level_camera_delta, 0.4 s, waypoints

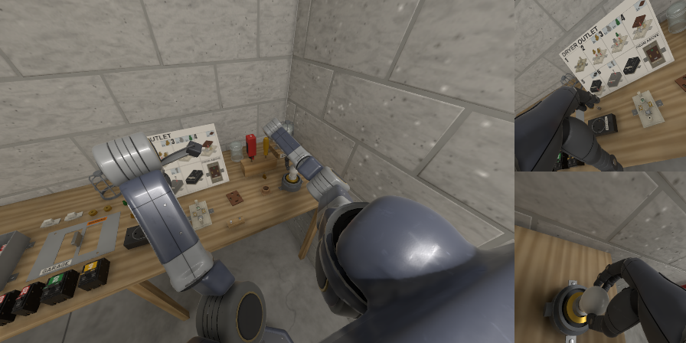R 178 530 617, 0 100 0, 100 0 -5, 40, tips 14 18 124, 24 73 125, 6 72 125, -10 43 56, -22 41 51. L -247 367 307, 0 100 0, 59 0 -81, 96, tips 15 12 123, 21 -106 124, 4 -106 125, -13 -107 122, -28 -104 102. Base. Camera 648, 0 67 74, 100 0 0

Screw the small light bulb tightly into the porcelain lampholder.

R500502502500517500503t500497500i500502500m500502500r500500500l501500500 L501500502500500500500 B500500500
